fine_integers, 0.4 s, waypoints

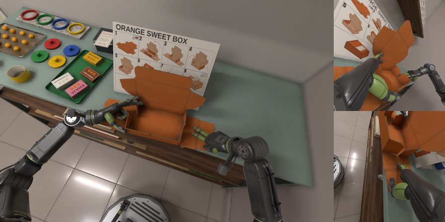R 542 -102 861, -6 -20 -98, 35 91 -21, 66, tips 24 75 101, 23 148 91, -1 164 86, -10 37 59, -21 38 54. L 469 244 925, 2 -99 -12, -98 0 -20, 96, tips 16 0 125, 27 -143 97, 1 -136 118, -10 -37 59, -21 -38 54. Base. Camera 299 24 1510, 43 18 -89, 49 -87 6
54236,-10245,86127,-5584,-30477,3312,6560,2368,7526,10065,2296,14794,9057,-94,16378,8648,-967,3749,5929,-2106,3800,5432,46857,24430,92498,12057,-14448,13029,9600,1571,-32,12469,2672,-14337,9712,119,-13570,11830,-955,-3731,5882,-2102,-3783,5450,0,0,0

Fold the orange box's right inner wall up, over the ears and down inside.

52296,-10874,85327,-5362,-30307,3922,4769,2370,7617,10094,3527,13869,10090,587,15275,10288,-992,3796,5939,-2066,3821,5462,46159,24039,91298,12210,-14029,12574,9600,1671,268,12369,2704,-14322,9690,-1200,-12631,12259,-973,-3720,5840,-2051,-3792,5466,17,-1,5
